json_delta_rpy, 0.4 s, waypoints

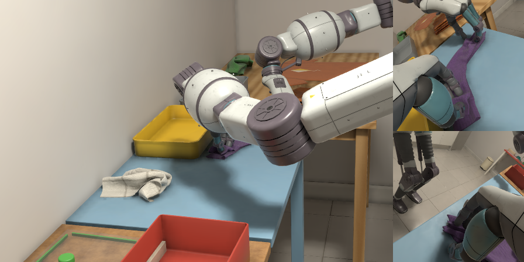R 507 -417 22, 0 2 -100, -25 97 2, 42, tips 22 28 153, 29 88 154, 6 92 155. L 689 -263 24, 1 1 -100, 35 94 1, 14, tips 23 -49 149, 29 -84 153, 6 -82 153. Base. Camera 489 1359 645, 16 -93 -33, -99 -14 -6

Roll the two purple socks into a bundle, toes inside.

{"right": {"position": {"x": 0.5, "y": -1.4, "z": -2.8}, "rotation": {"roll": -0.4, "pitch": 0.1, "yaw": 0.0}, "grip": 0.34, "thumb": {"thumb_x": -0.1, "thumb_y": 0.2, "thumb_z": 0.0}, "index": {"index_x": 1.0, "index_y": 0.0, "index_z": 0.0}, "middle": {"middle_x": 0.0, "middle_y": -4.9, "middle_z": 0.2}}, "left": {"position": {"x": 0.8, "y": 1.9, "z": -0.2}, "grip": 0.20, "thumb": {"thumb_x": -0.9, "thumb_y": 9.1, "thumb_z": 3.8}, "index": {"index_x": 0.2, "index_y": -2.8, "index_z": 1.4}, "middle": {"middle_x": 0.0, "middle_y": 1.0, "middle_z": 1.0}}, "base": {"forward": 0.0, "left": -0.1, "turn_left": 0.0}}
